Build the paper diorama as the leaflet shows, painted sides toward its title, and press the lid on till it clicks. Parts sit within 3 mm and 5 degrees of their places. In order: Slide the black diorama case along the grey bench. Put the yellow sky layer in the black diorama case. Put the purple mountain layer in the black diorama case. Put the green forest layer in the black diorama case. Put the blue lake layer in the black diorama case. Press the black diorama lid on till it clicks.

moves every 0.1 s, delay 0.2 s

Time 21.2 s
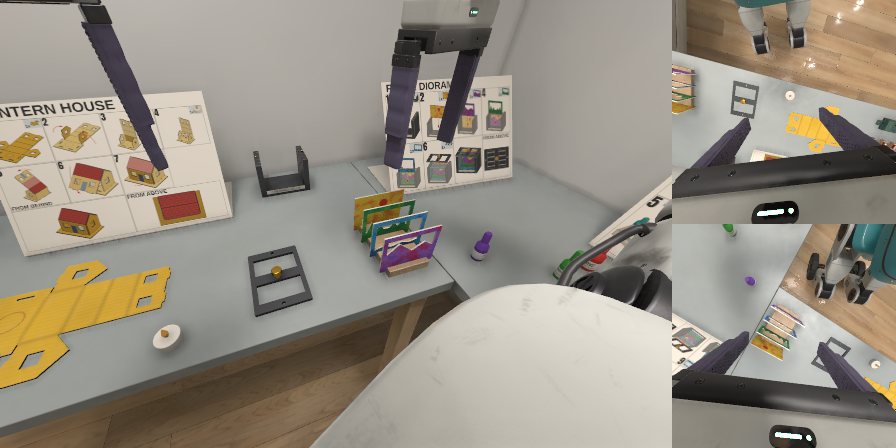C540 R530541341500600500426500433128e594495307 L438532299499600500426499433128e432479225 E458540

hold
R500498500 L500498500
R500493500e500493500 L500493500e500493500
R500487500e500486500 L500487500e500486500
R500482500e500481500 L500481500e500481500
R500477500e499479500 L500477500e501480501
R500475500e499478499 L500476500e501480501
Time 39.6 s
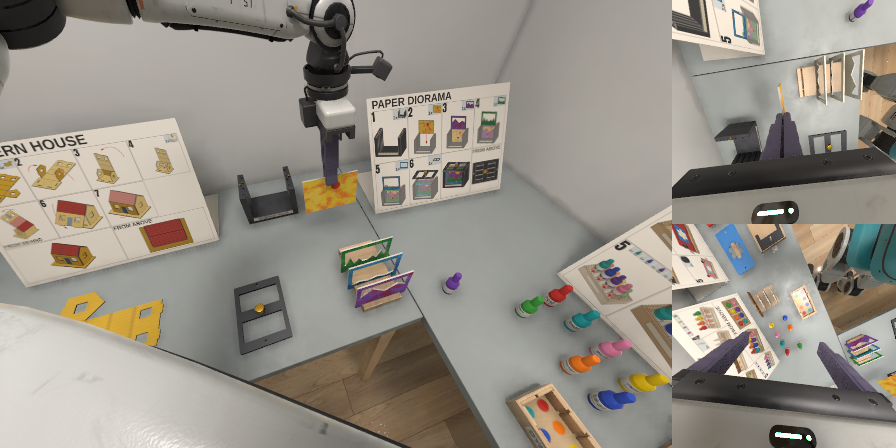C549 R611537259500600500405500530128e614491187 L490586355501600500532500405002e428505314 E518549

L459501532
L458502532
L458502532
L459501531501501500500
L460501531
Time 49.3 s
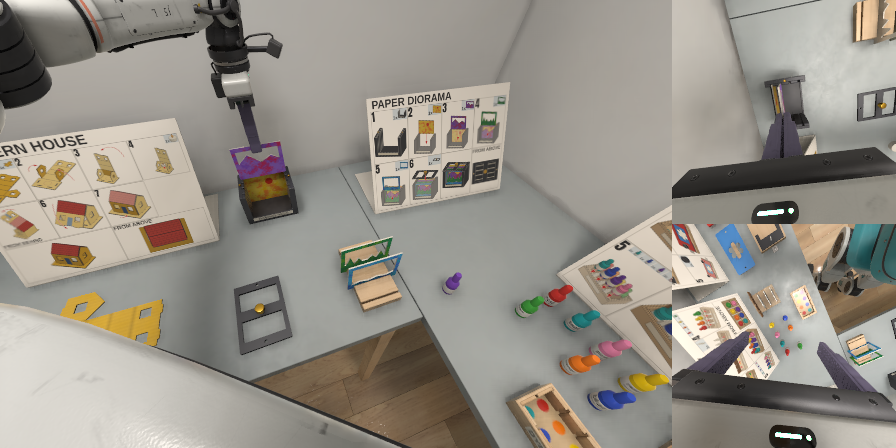C549 R611537259500600500405500530128e614491187 L449587382500600500530500405002e415517315 E518549

L500508500
L500510500
L500511500500499501500
L500515500
L501521500500500500500
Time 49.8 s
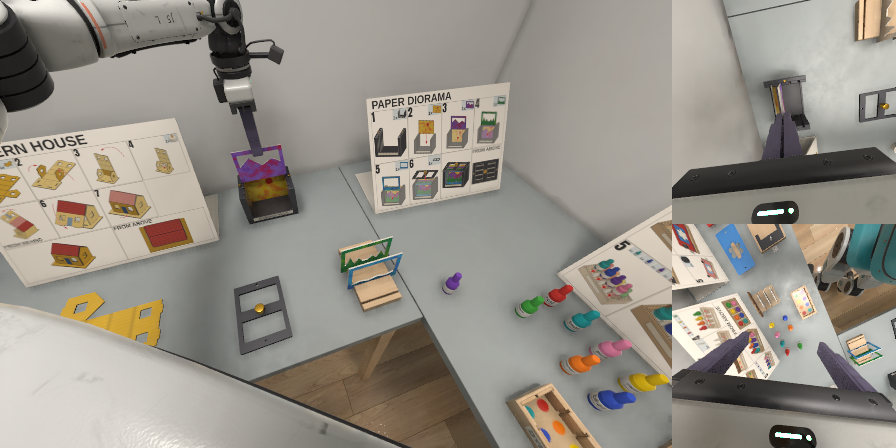C549 R611537259500600500405500530128e614491187 L449591382500600500531500405002e415518315 E518549

L500528500
L499532500
L500531500
L500526500
L500519500
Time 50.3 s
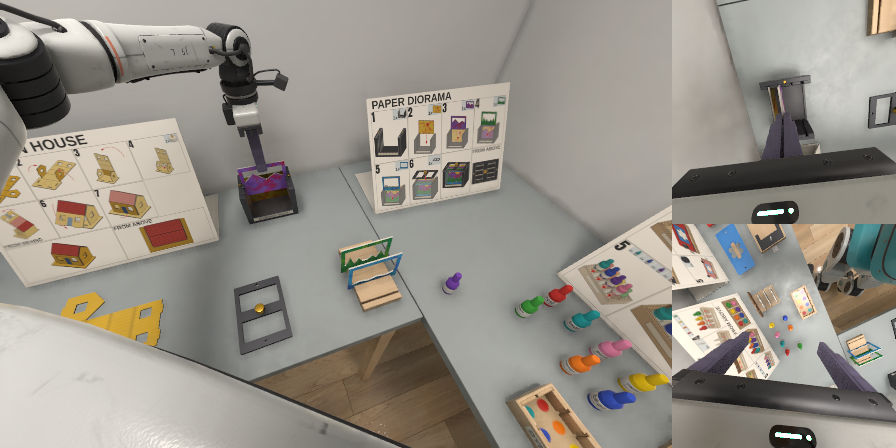C549 R611537259500600500405500530128e614491187 L449606382500600500531500405002e415525317 E518549

L500513500
L500506500
hold
L500500500
hold
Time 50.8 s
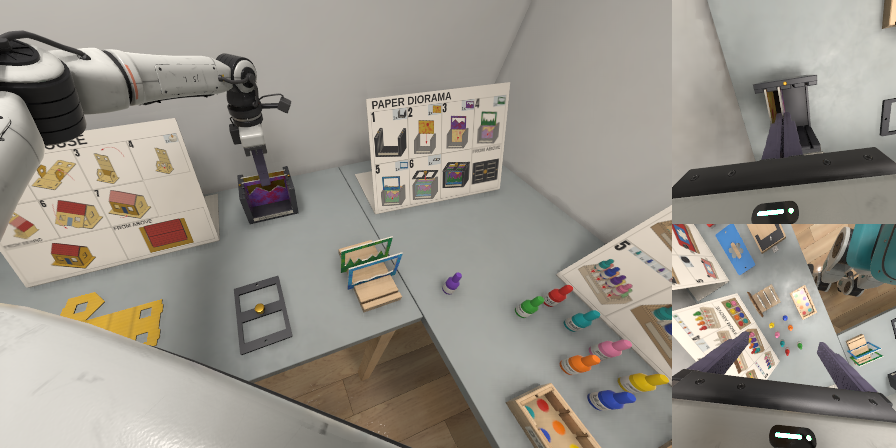C549 R611537259500600500405500530128e614491187 L449612382500600500531500405002e415528317 E518549

L500500500500500500510
L500500500500500500508
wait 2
L500498500
L500488500e501490499
L502478499500500500517e500486498
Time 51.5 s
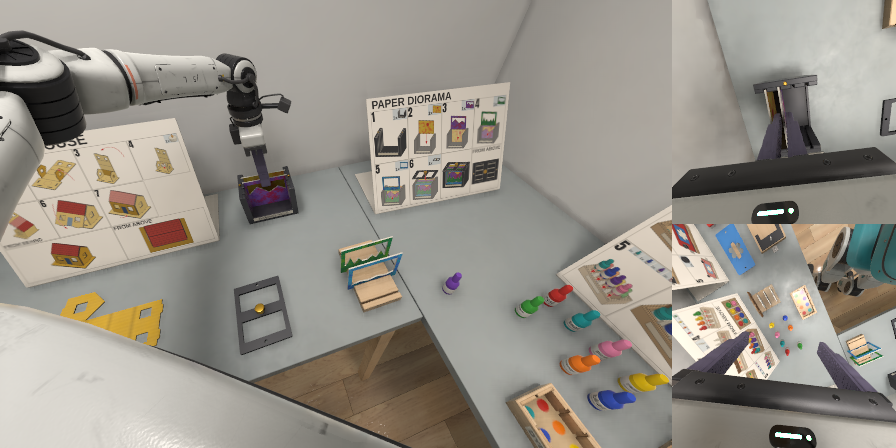C549 R611537259500600500405500530128e614491187 L449611382500600500531500405010e415528317 E518549

L512477491
L523482481
L532490473
L538497468
L541500466
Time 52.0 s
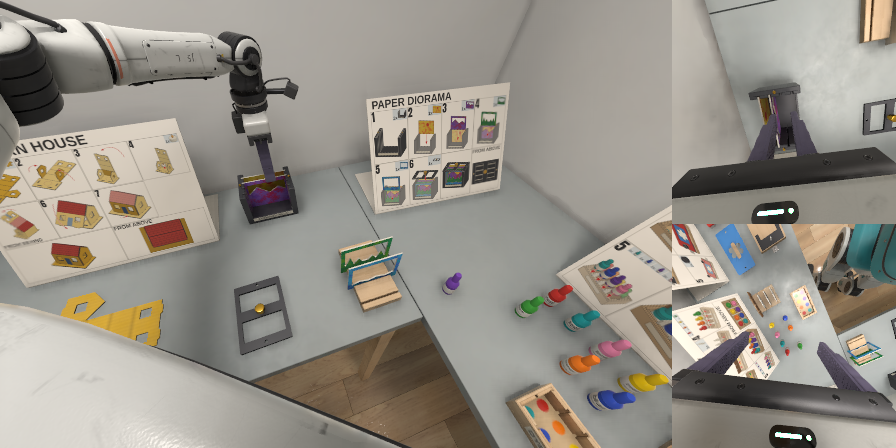C549 R611537259500600500405500530128e614491187 L461602373499600501531501405027e414520316 E518549

L542500466
L542501466e515491502
L541501466499499499500e518490502
L541500466
L540501466
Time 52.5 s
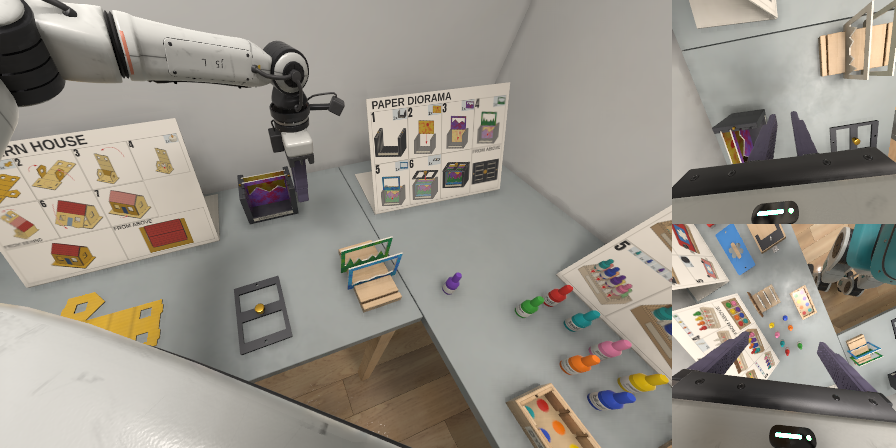C549 R611537259500600500405500530128e614491187 L484602354500600500532500405027e421515316 E518549

L541501466
L541500466
L540500466
L538501468
L531500475
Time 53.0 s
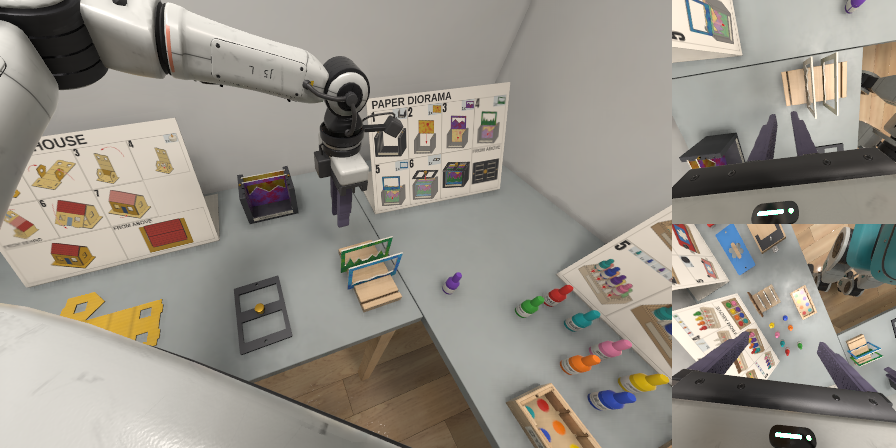C549 R611537259500600500405500530128e614491187 L506603335500600500532500405027e435513318 E518549

L521500482500499500500e519496498
L511500491e511496498
hold
L500500500
hold
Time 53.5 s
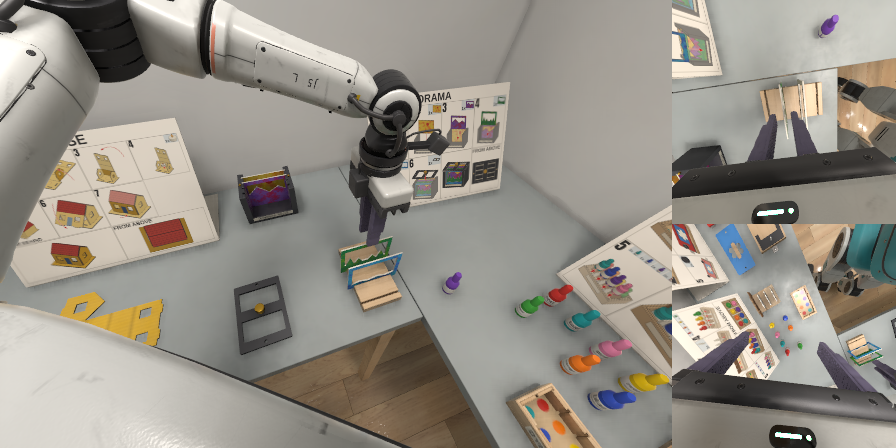C549 R611537259500600500405500530128e614491187 L514603329499600500532501405027e444511317 E518549

L500502500
L500510501
L500519501499501499500
L500522500
L500520500500500500500
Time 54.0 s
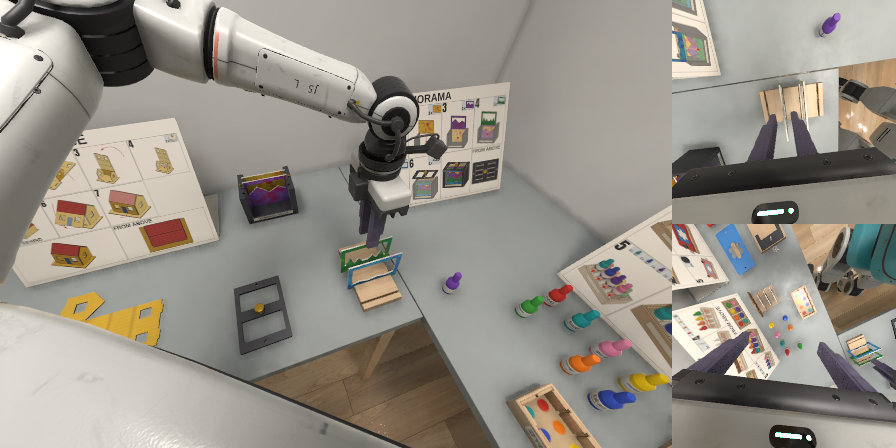C549 R611537259500600500405500530128e614491187 L514607329500600500532500405027e445514318 E518549

L501512500
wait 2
L499500500500500500474
hold
L500500500
hold
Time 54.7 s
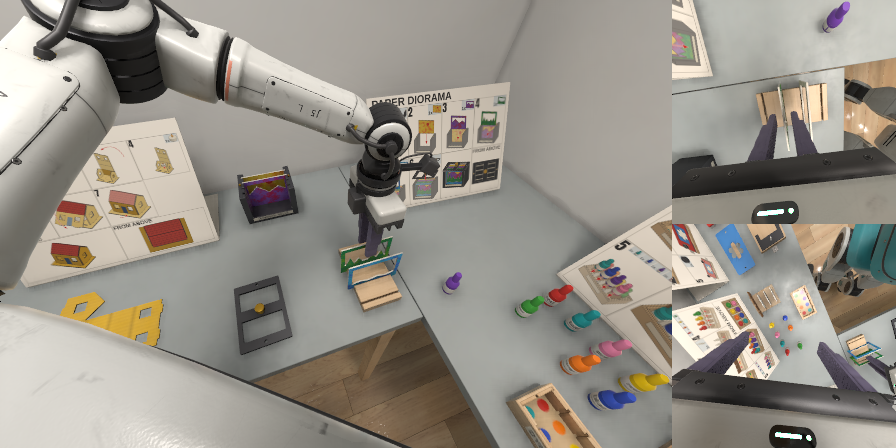C549 R611537259500600500405500530128e614491187 L514613329500600500532500405027e446517319 E518549

hold
hold
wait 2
L500489500
L500477500
L500464500
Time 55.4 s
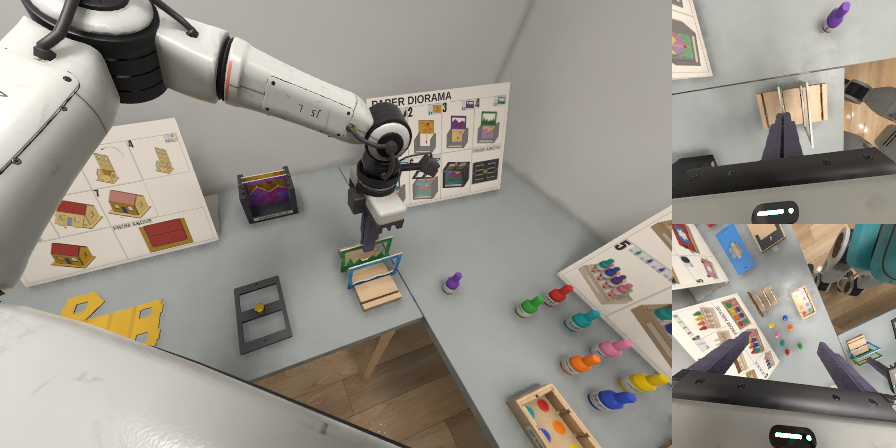C549 R611537259500600500405500530128e614491187 L514609329500600500532500405002e445516318 E518549

L499456500
L493454505e489478492
L485458512e483481493
L473474520e475491496
L463491528
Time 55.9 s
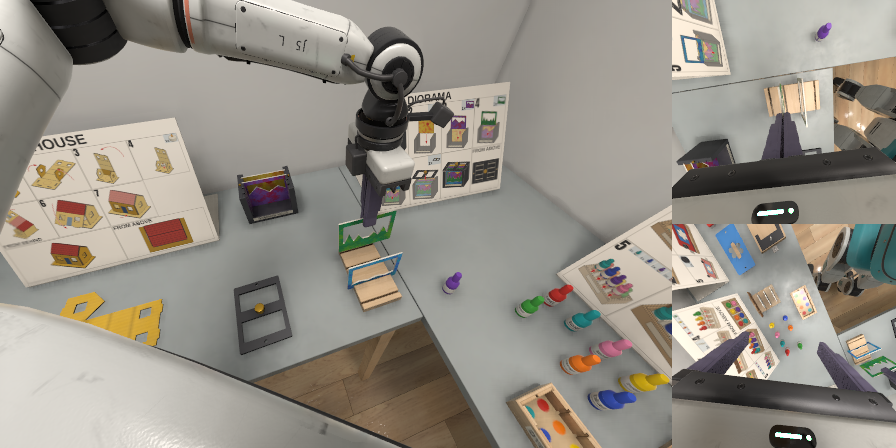C549 R611537259500600500405500530128e614491187 L510587332501600500532500405002e439506315 E518549

L458499532
L458501532
L458501532
L458501532501501500500
L458502532
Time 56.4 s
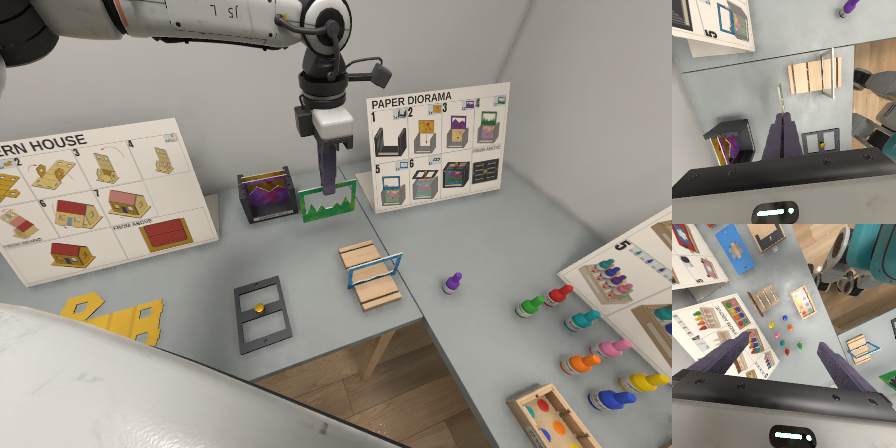C549 R611537259500600500405500530128e614491187 L489586348501600499532499405002e422508314 E518549

L458502532e483505497
L459501532
L459500532
L459501531
L462501529
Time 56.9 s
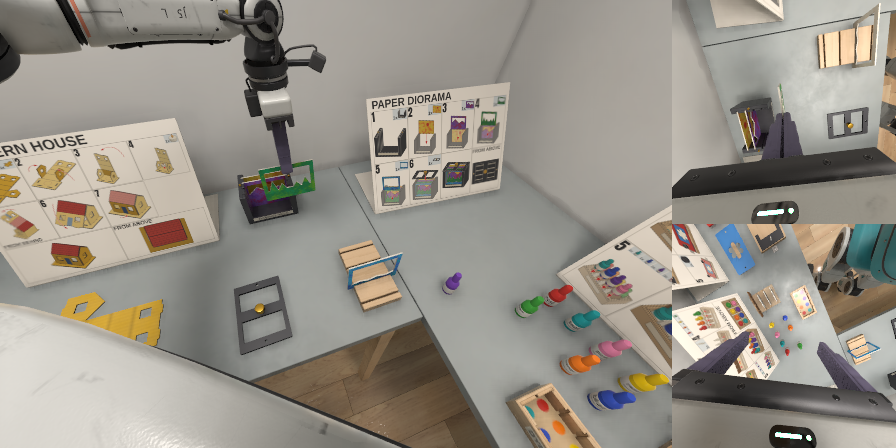C549 R611537259500600500405500530128e614491187 L465587366501600499531499405002e412513313 E518549

L469501523
L478500517
L489500509501501501500
hold
hold
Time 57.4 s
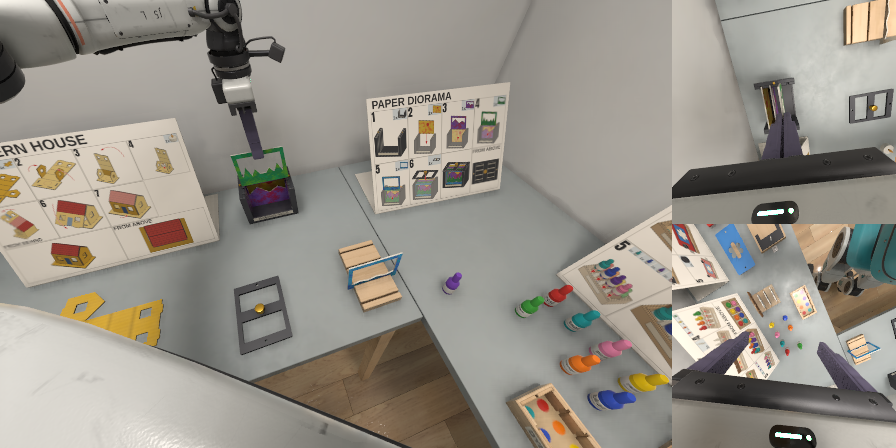C549 R611537259500600500405500530128e614491187 L450587377500600500530500405002e411516313 E518549

hold
L500504501
L501508501500499500500
L501510501
L500510500
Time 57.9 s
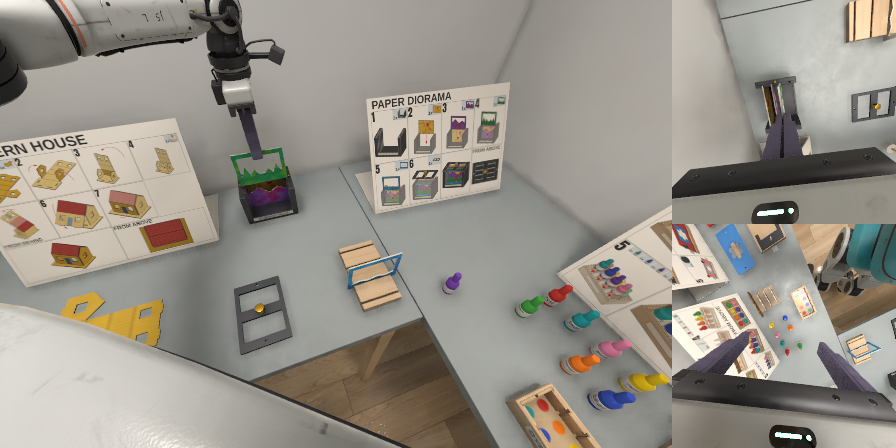C549 R611537259500600500405500530128e614491187 L451589377500600500531500405002e411517313 E518549

L500515500
L500524500
L500531501e502509503
L500531500
L500529499
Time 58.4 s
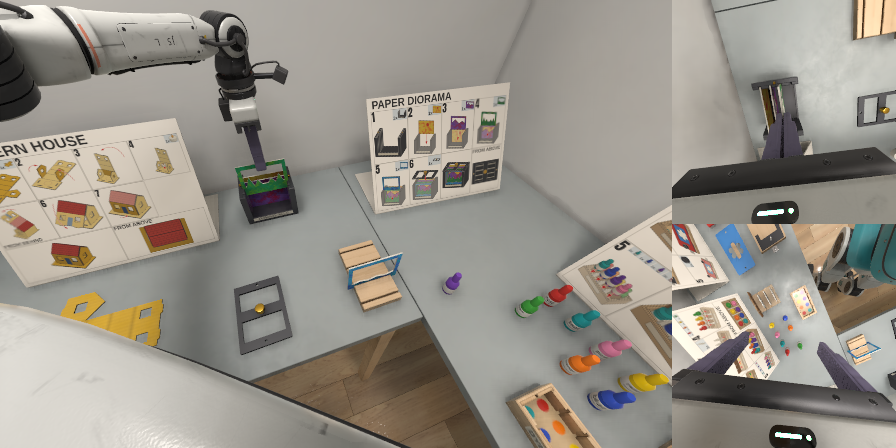C549 R611537259500600500405500530128e614491187 L451601377500600500531500405002e411521314 E518549

L500527500
L500520500
L500513500
L500506500
hold
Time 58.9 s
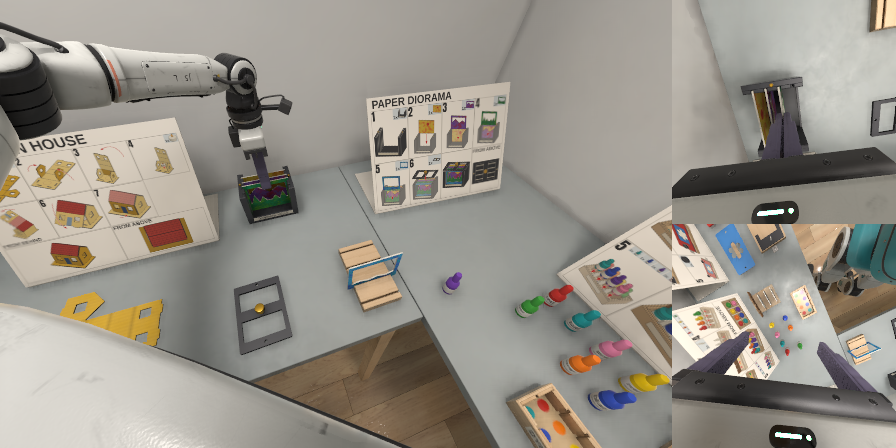C549 R611537259500600500405500530128e614491187 L451612377500600500531500405002e411526315 E518549

hold
L500501500500500500510
L500501500500500500508
hold
hold
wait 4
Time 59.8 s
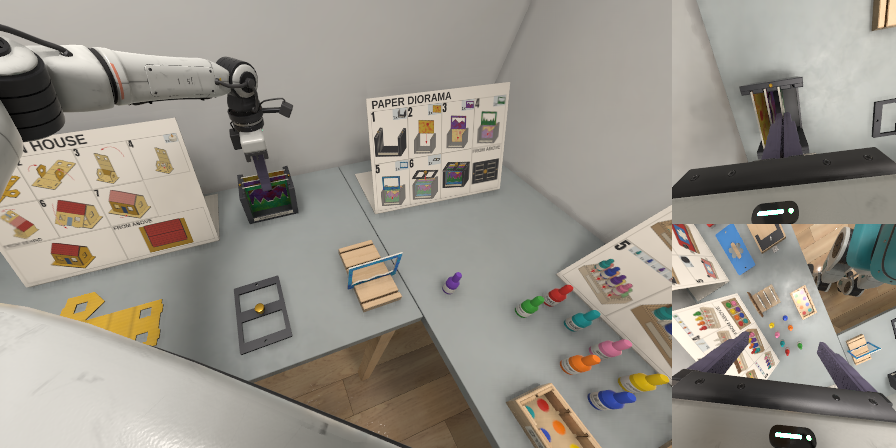C549 R611537259500600500405500530128e614491187 L451612377500600500531500405010e412526316 E518549

L500497500
L500488500
L502479499500500500517
L509477492
L519480483
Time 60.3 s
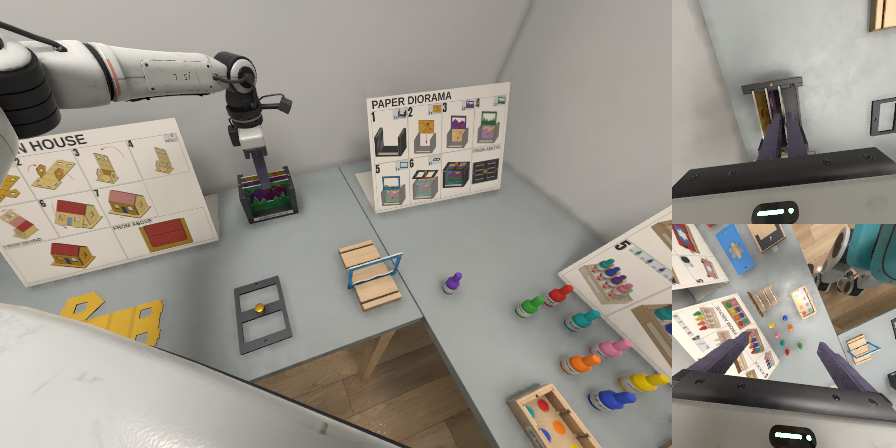C549 R611537259500600500405500530128e614491187 L451608377500600500531500405010e411524315 E518549

L528489475
L535497469e504489499
L537500467e507489500
L538500467e511492502
L537501467e513494503
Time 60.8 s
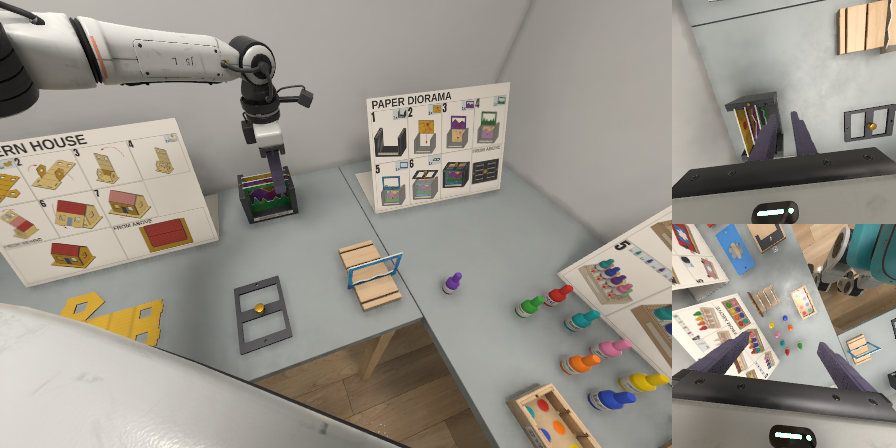C549 R611537259500600500405500530128e614491187 L469602361500600501531501405027e412518314 E518549

L537501467e515494503
L538500467e518493503
L538500466
L538500467499499499500
L537501467
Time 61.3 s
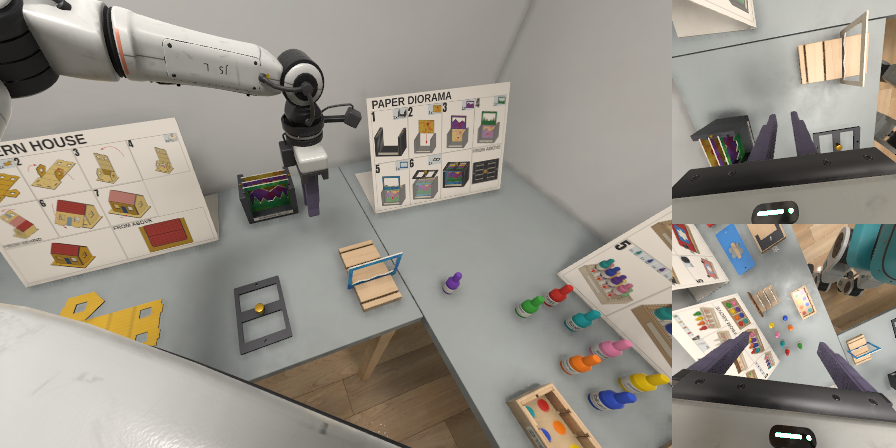C549 R611537259500600500405500530128e614491187 L488602344499600501531501405027e422514316 E518549

L537501466
L537500467500500500500
L536500468e533494500
L534501469e532494498
L528500476
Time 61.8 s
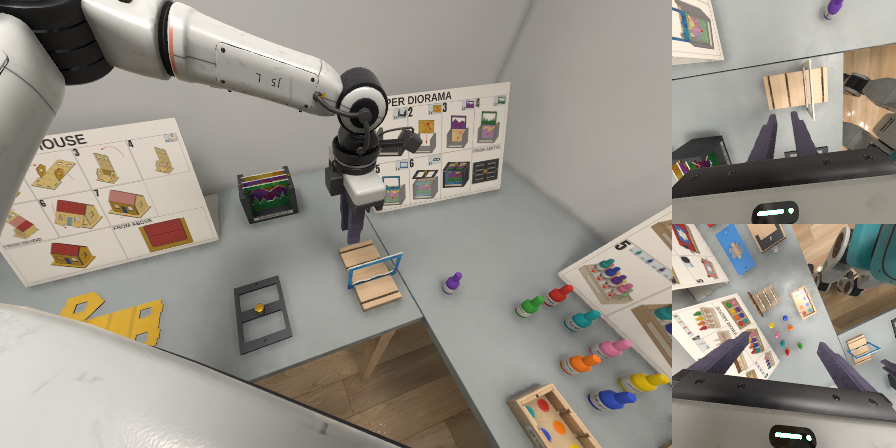C549 R611537259500600500405500530128e614491187 L511603324500600500532501405027e438511317 E518549

L519500483
L510500491
hold
hold
hold
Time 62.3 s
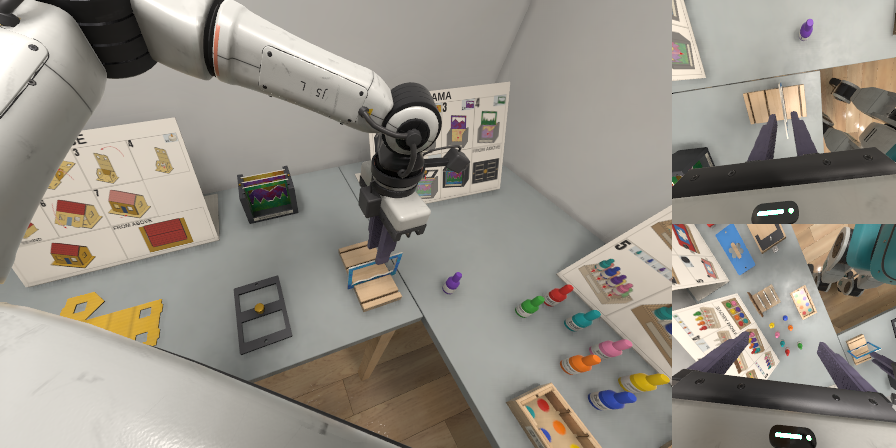C549 R611537259500600500405500530128e614491187 L518603318500600500532500405027e447510316 E518549

hold
L500510500
L500520500
L501523501
L501520501
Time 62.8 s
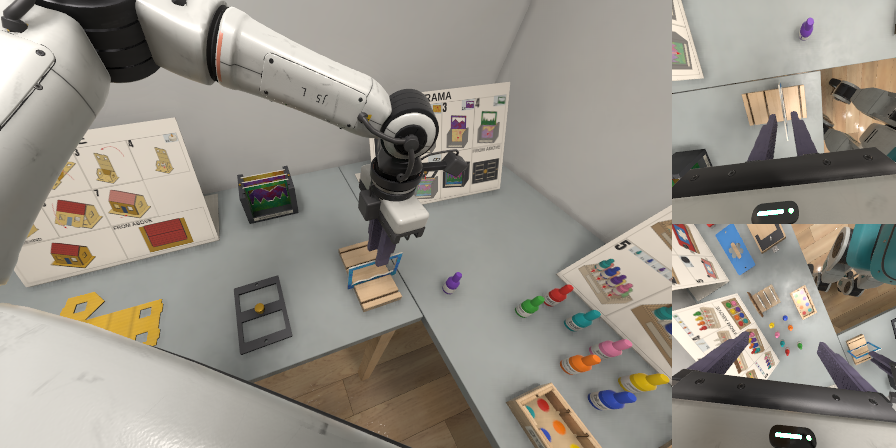C549 R611537259500600500405500530128e614491187 L518607318500600500532500405027e448513317 E518549

L500511500
hold
L500500500
L500500501500499500474
hold
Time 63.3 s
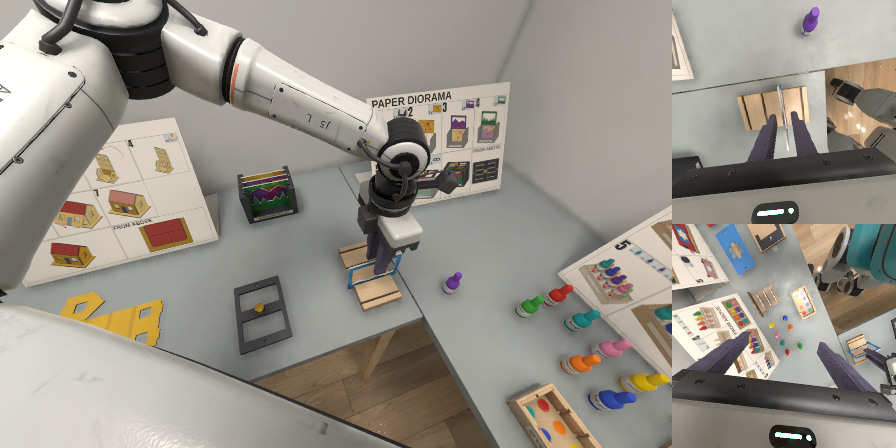C549 R611537259500600500405500530128e614491187 L518612318500600500532500405027e449515318 E518549

hold
hold
hold
hold
L500490500
L500478500
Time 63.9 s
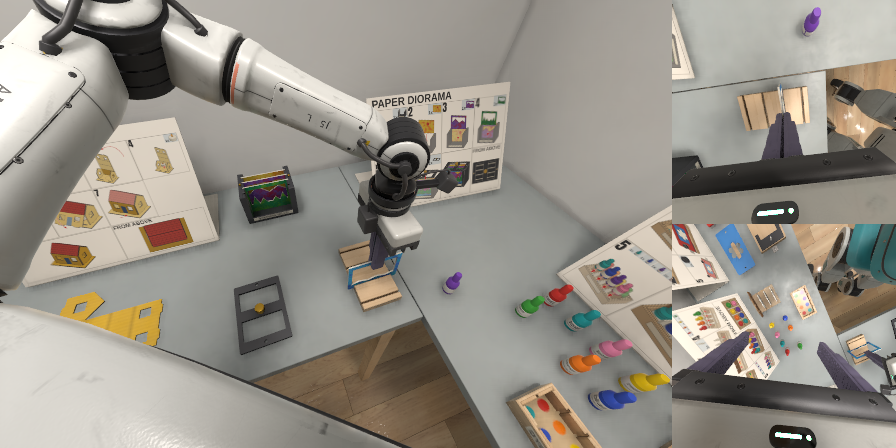C549 R611537259500600500405500530128e614491187 L518612318500600500533500406002e449515318 E518549

L500467500
L499460500
L495456503
L490458508499501500500e485480493
L479471518
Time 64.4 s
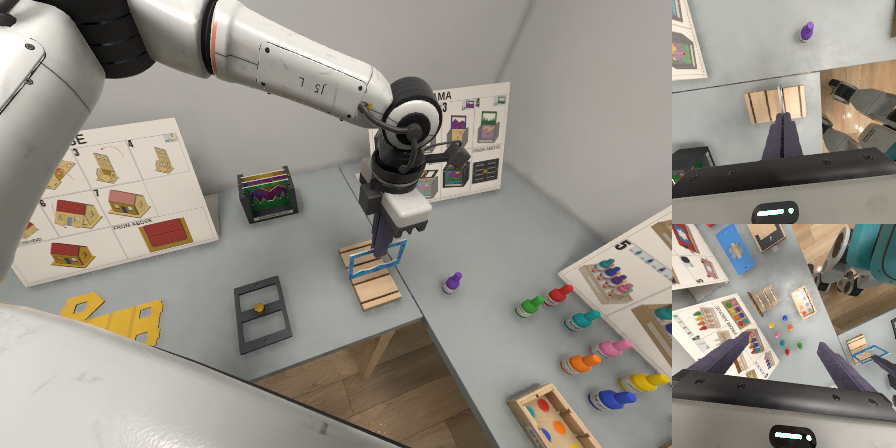C549 R611537259500600500405500530128e614491187 L517594319500600501533500406002e444507315 E518549

L468487527
L462497532
L461500532
L462501532
L462501532501501501500
